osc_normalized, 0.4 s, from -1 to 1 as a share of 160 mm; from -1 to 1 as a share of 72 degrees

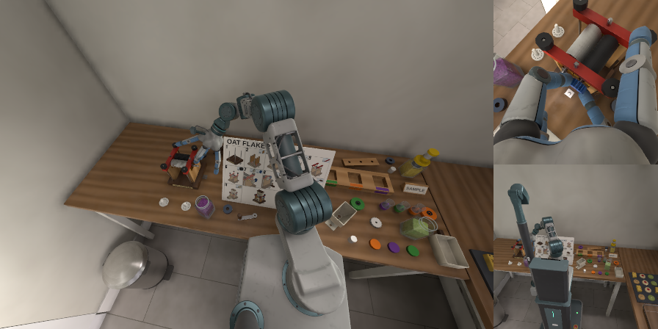R 445 474 125, -43 52 -74, 87 0 -50, 21, tips 0 -19 156, 108 0 151, 0 20 156, -98 0 156. Base. Head 10 55. Camera 11 176 767, 56 10 -82, 17 -98 0

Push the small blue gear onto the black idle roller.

[0.011, 0.000, 0.027, 0.000, 0.000, 0.000, 0.52, 0.000, -0.175, 0.056, 0.025, 0.000, -0.014, 0.000, 0.232, 0.097, -0.044, 0.000, -0.025, 0.000, 0.000, -0.001, 0.000, 0.000]
